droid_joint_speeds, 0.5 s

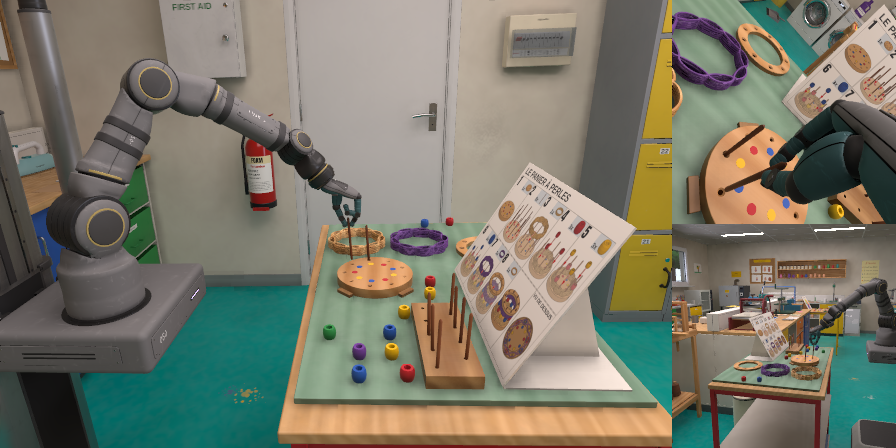R joints -59 28 -23 97 -28 28 64, 493 299 143, 3 4 -100, 100 1 3, 0, tips 13 32 104, 13 48 105, 6 37 57. Torso joints 531. Base. Camera 539 -707 495, -7 94 -33, 100 6 -3

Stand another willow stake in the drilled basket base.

[0.00, 0.08, -0.02, 0.02, -0.02, -0.09, 0.05, 1.00, 0.002, 0.002, 0.000, 0.000, 0.000, 0.000, 0.000, 0.000, 0.000, 0.000, 0.000, 0.000, 0.000]
